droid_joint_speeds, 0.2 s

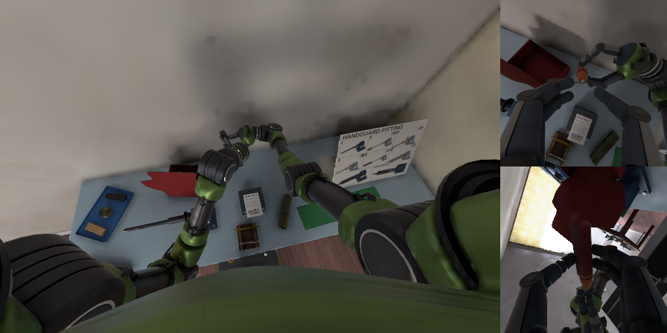R joints -4 33 37 103 -92 128, 543 38 271, -57 81 -16, -63 -55 -54, 19, tips 0 -18 145, 12 18 146, -12 18 146. L joints -35 -3 134 0 -78 134, 479 22 359, 55 18 -82, 37 -93 5, 28, tips 0 23 145, 12 -22 146, -12 -22 146. Torso joints 835. Base. Camera 100 -8 961, 46 -6 -88, -12 -99 0

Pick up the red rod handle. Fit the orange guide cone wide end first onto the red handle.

[0.01, -0.12, 0.23, 0.01, 0.01, 0.10, 0.97, 0.000, 0.000, 0.000, 0.000, 0.000, 0.000, 0.000, 0.000, 0.000, -0.08, -0.02, 0.05, -0.08, -0.01, 0.05, 0.78, 0.000, 0.000, 0.000, 0.000, 0.000, 0.000, 0.000, 0.000, 0.000, 0.000, -0.074, -0.048, 0.00]
